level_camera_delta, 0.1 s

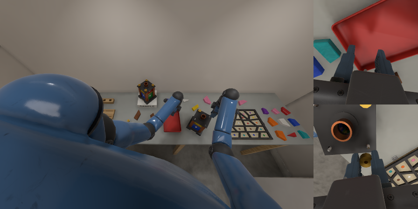R 412 677 367, 0 100 0, 48 0 88, 21. L 148 795 448, 1 100 -1, -57 0 -82, 39. Base. Camera 891, 0 83 56, 100 0 0

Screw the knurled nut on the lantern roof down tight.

R498499507500497500479 L480521502501488501500 B500500500
